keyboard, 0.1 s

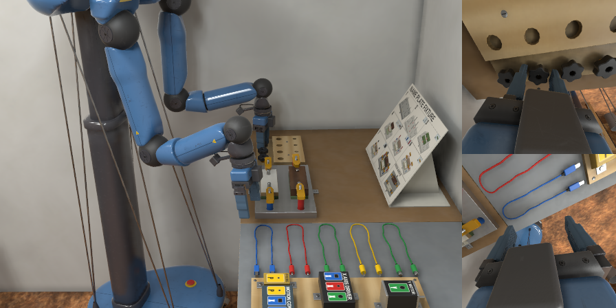R 24 826 1370, 12 99 -8, -31 -4 -95, 94. L 92 935 2008, 0 100 0, -36 0 -93, 44. Base. Camera 964, -1 44 90, 100 3 0

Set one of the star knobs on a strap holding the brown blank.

L> x21
